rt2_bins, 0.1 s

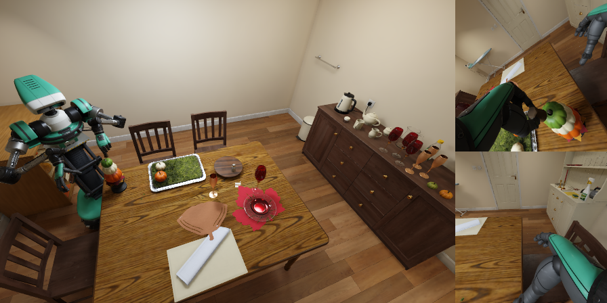R 566 -210 335, 50 30 -82, 51 -86 0, 96, tips 15 -23 117, 21 117 118, 4 117 119, -13 118 115, -28 115 95. L 540 39 384, 0 0 -100, -92 40 0, 9, tips 15 -27 124, 16 -58 125, 6 -45 62, -10 -43 56, -22 -42 50. Base. Camera 1799 -390 1414, -38 63 -68, 83 55 5

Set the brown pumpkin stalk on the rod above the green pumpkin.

0 128 128 128 128 128 128 0 128 128 128 128 128 128 128 128 128 128 128 128 128 128 128 128 126 127 128 128 128 255 128 128 128 128 128 128 128 128 128 128 128 128 128 128 128 128 128 128
